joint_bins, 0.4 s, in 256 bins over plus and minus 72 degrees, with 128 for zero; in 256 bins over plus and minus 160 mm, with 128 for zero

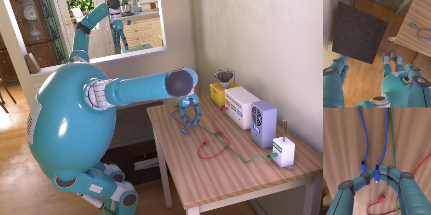R joints 114 90 -88 125 94 -78 72, 432 -283 44, -1 -5 -100, 97 -22 0, 6, tips 0 -12 145, 12 11 146, -12 11 146. L joints 165 91 -89 112 -47 112 -27, 357 256 356, 0 0 -100, 0 -100 0, 126, tips 0 75 145, 12 -74 147, -12 -74 147. Torso joints 347. Base. Camera -169 -1236 665, 39 82 -42, 86 -49 -13

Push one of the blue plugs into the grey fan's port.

128 139 131 123 131 124 84 0 128 128 128 128 128 128 128 128 128 128 128 128 128 128 128 128 255 128 128 128 128 128 128 128 128 128 128 128 128 128
